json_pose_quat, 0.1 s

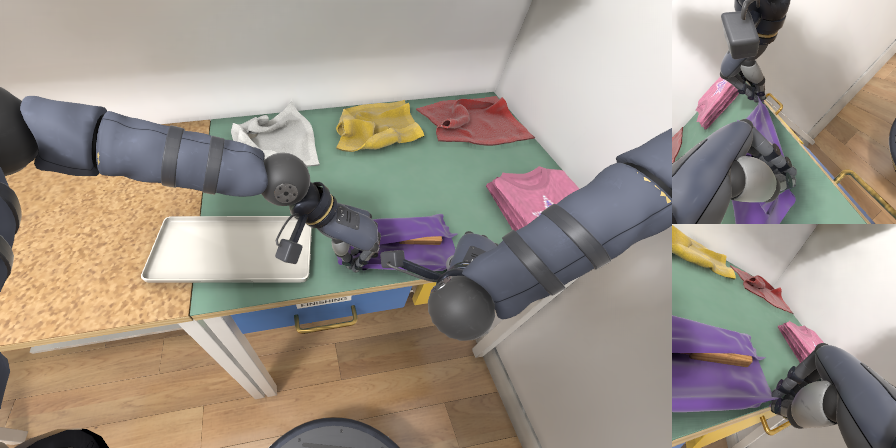R 445 -190 838, 29 -16 -94, 83 -45 33, 0, tips 15 39 125, 20 51 126, 4 48 126, -12 47 122, -27 49 109. L 433 0 836, 1 -1 -100, -2 100 -1, 0, tips 14 -41 125, 20 -50 125, 4 -51 126, -13 -47 122, -27 -49 109. Base. Head 5 52. Camera 125 7 1346, 61 5 -79, 9 -100 0
{"right": {"position": [0.445, -0.190, 0.838], "rotation": [0.145, 0.849, 0.502, 0.086], "gripper": 0.000, "thumb": [0.015, 0.039, 0.125], "index": [0.020, 0.051, 0.126], "middle": [0.004, 0.048, 0.126], "ring": [-0.012, 0.047, 0.122], "little": [-0.027, 0.049, 0.109]}, "left": {"position": [0.433, 0.000, 0.836], "rotation": [0.006, -0.012, 1.000, -0.006], "gripper": 0.000, "thumb": [0.014, -0.041, 0.125], "index": [0.020, -0.050, 0.125], "middle": [0.004, -0.051, 0.126], "ring": [-0.013, -0.047, 0.122], "little": [-0.027, -0.049, 0.109]}, "base": [0.000, 0.000, 0.000], "head": [0.086, 0.906]}

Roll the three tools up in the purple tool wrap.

{"right": {"position": [0.448, -0.191, 0.846], "rotation": [0.113, 0.858, 0.497, 0.066], "thumb": [0.017, 0.063, 0.116], "index": [0.020, 0.037, 0.120], "middle": [0.005, 0.042, 0.123]}, "left": {"position": [0.434, 0.003, 0.842], "rotation": [-0.025, -0.030, 0.999, -0.004], "thumb": [0.017, -0.065, 0.116], "index": [0.020, -0.038, 0.120], "middle": [0.005, -0.043, 0.122]}}
